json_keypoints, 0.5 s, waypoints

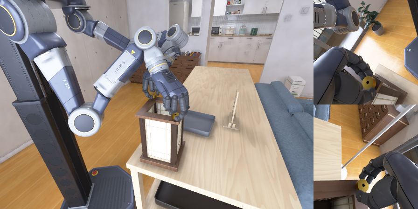R 464 -289 253, 0 0 -100, 53 -85 0, 20, tips 16 30 124, 24 65 125, 6 64 125, -10 40 65, -21 39 59. L 408 -123 252, 0 0 -100, 85 53 0, 22, tips 15 -26 124, 24 -62 126, 6 -63 126, -9 -40 66, -21 -39 60. Base. Camera 368 -698 512, 8 88 -47, 99 -11 -3
{"right": {"points": [463.5, -288.8, 373.0, 453.2, -272.2, 252.9, 474.1, -306.0, 253.0], "thumb": [15.7, 30.0, 124.4], "index": [23.8, 65.3, 125.5], "middle": [5.9, 64.2, 125.2], "ring": [-9.8, 40.3, 64.9], "little": [-21.3, 39.4, 58.6]}, "left": {"points": [408.1, -123.3, 372.3, 425.4, -112.3, 252.2, 389.9, -134.4, 252.4], "thumb": [14.5, -25.8, 124.4], "index": [23.7, -62.4, 125.8], "middle": [6.2, -62.8, 125.6], "ring": [-9.5, -40.2, 66.0], "little": [-21.3, -39.2, 59.5]}, "base": [0.0, 0.0, 0.000]}

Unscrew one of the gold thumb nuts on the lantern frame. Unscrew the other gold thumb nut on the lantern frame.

{"right": {"points": [464.0, -288.9, 373.0, 452.4, -284.1, 253.0, 475.0, -294.1, 253.0], "thumb": [15.8, 41.9, 121.3], "index": [22.9, 59.1, 123.9], "middle": [5.9, 59.9, 123.7], "ring": [-9.7, 40.0, 59.1], "little": [-20.5, 39.9, 55.0]}, "left": {"points": [408.3, -123.9, 372.2, 413.3, -112.2, 252.3, 403.3, -134.6, 252.2], "thumb": [16.0, -36.8, 121.9], "index": [22.8, -57.2, 124.3], "middle": [6.3, -59.5, 123.8], "ring": [-9.8, -40.2, 60.9], "little": [-20.3, -39.3, 55.4]}, "base": [-0.2, 0.1, 0.000]}
